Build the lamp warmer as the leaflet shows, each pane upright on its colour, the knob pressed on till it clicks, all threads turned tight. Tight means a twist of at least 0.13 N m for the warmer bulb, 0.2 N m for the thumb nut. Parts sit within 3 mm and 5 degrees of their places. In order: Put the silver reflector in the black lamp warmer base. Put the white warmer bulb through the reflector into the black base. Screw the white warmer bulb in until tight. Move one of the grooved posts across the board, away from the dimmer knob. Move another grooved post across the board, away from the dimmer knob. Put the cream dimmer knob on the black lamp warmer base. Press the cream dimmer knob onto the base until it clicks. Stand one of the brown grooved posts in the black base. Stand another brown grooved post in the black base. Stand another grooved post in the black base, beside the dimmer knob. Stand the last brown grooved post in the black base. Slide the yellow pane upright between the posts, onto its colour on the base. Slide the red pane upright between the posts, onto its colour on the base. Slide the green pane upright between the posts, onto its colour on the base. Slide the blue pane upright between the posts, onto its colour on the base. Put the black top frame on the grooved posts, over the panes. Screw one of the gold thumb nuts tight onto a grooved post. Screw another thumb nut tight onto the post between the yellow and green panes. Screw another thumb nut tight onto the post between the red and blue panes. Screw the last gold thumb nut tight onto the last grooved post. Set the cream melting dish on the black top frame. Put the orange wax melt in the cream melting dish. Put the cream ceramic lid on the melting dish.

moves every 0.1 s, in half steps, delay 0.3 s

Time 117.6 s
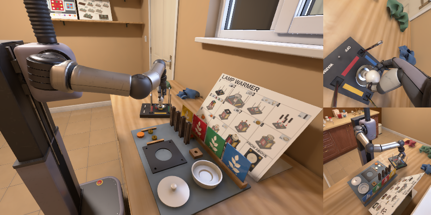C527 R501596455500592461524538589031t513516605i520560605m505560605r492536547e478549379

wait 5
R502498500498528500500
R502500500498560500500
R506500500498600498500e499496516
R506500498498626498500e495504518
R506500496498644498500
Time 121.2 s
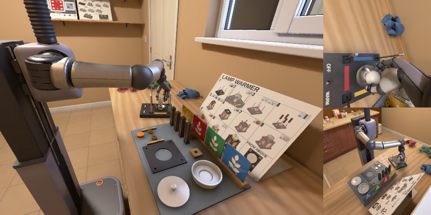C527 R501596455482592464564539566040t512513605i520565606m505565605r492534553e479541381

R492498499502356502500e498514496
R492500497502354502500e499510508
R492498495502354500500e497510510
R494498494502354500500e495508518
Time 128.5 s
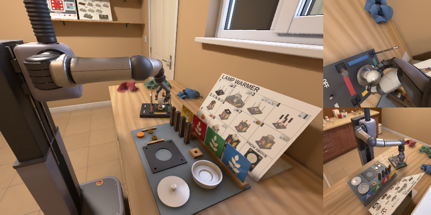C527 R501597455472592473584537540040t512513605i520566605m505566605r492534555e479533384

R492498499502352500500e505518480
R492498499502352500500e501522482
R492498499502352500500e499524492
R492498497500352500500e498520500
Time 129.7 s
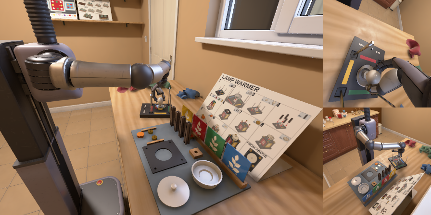C527 R500596455536593490422536551040t512513605i520566605m505566605r492534555e480540381

hold
R498500502500504500500t500505500i500495500m500495500
R498498502500508500500
R498498502500510500500t500505500i500495500m500495500
R498498500500514500500t501500500i500500499
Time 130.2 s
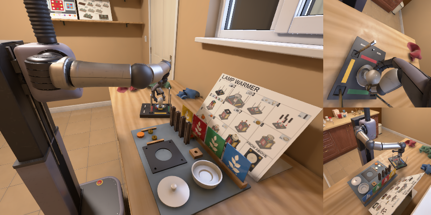C527 R500596454536593490421536550038t512514605i520565605m505565605r492534555e480540381

R498500502500534500500t501505499i500497499m500498499e502502494
R500500504500558498500t501511498i499495499m500495498r500500498
R500500504498592498500t501515497i499493499m500493498e501496484
R502498506498616498500i499493499r500500497
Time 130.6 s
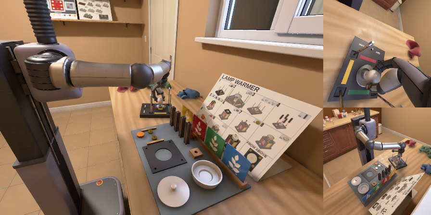C527 R500596455535593487426536556033t512516605i520562605m505562606r492534555e480539380

R502498506500634500500t502514497i499492499m500493498e503484490
R504498506500640500500r500500498
R504498506500644500500r500500498e502478504
R504498504500644498500
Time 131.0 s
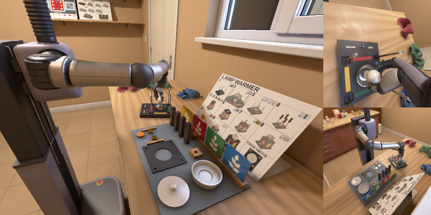C527 R501597455523592469468537587031t512518604i520561605m505561605r492534552e480538379

R504498502500644498500r500500498e499484516
R504498502500644498500
R504500500500644498500r500501498e496496528
R504498498500644498500
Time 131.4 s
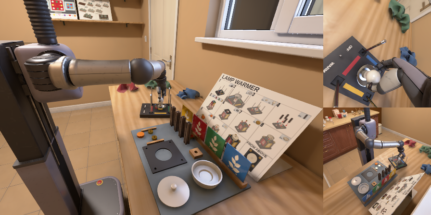C527 R501597455495592461539538584031t512517604i520561605m505561605r492534550e480534380

R504498498500644498500
R504498496500644498500e493504535
R502498496498644500500t502515497r500501499
R500498496498644500500
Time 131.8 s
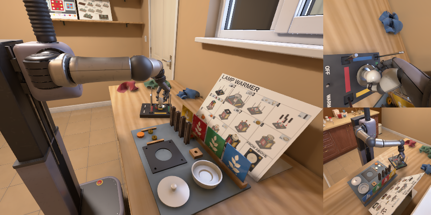C527 R501597455469592477588537531031t512517604i520561605m505561605r492535548e479533384

R500498494498644500500e492510533
R498498494498644500500
R496498494500644500500e494518525
R494498496500640500500t504515497
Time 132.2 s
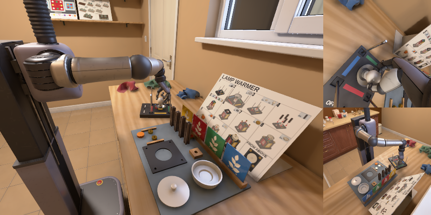C527 R501597455462592505583537459031t511517605i520561605m505561605r492536547e478534390

R494498496500626500500
R494498498498604500500e494514506
R496498500498568500500
R498498502500536500500
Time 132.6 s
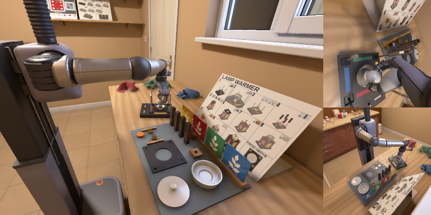C527 R501597454477592530532537412031t511518605i520561605m505561605r492536547e477536393

hold
hold
Rt505514497
hold
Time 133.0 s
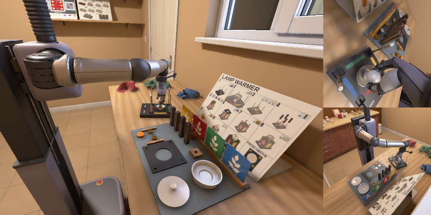C527 R501597454487593535505536407031t511518605i520561605m505561605r492536547e476537393

R500498502500502502500t503507499i499496499m500496499
R500498502500506502500t499500500i500499500m500499500
R500498502500490502500t499499500i500501500m500502500
R500498504502458502500t500497500i500503500m500503500
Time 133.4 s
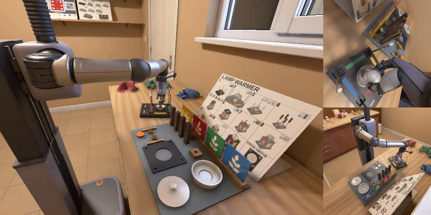C527 R501597454487593535504536407031t512518605i520561605m505561605r492536547e476538393

R502498506502420502500t501497500i500504500m500504500e502492498
R502500506502386500500
R502500506500366500500t500498500i500501500e505488486
R500498506500354500500t500499500m500499500r500499503
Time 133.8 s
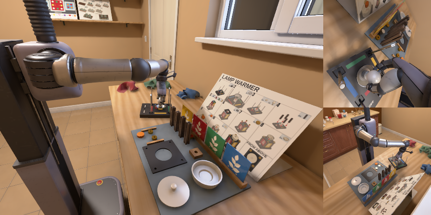C527 R501597455480592533519536409038t511515605i520565605m505565605r492536547e476537394

R501498508500352500500t501499500r500498505e510486475
R497498508500350500500t501500500r500498505e510488469
R497498508500350500500r500499505e509492465
R494498506500350500500e509494463
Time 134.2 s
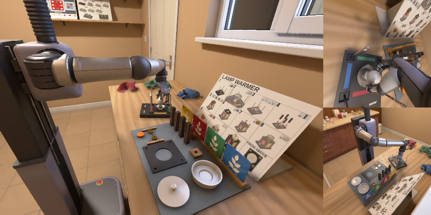C527 R501597455463592510577537447040t512513605i520566605m505566605r492535550e477534391

R492498507500350502500
R490498507500350502500r500500501e509502463
R490498505500350502500e507504463
R490500503502350500500e507510465
